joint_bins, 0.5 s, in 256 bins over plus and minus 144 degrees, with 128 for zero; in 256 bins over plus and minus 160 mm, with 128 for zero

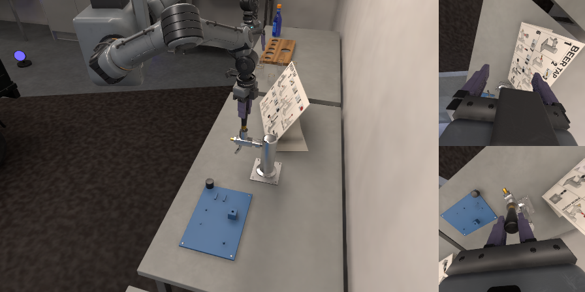R joints 125 28 -130 106 -61 24 -161, 487 -183 284, 0 0 -100, 58 81 0, 28. L joints 116 45 -108 95 -80 18 -128, 544 264 352, 12 -11 -99, 99 4 11, 94. Torso joints 541. Base. Camera 415 -1165 942, -2 76 -64, 100 2 -1

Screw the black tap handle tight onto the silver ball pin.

124 130 134 127 122 126 171 1 128 128 128 128 128 128 128 255 128 128 128 128
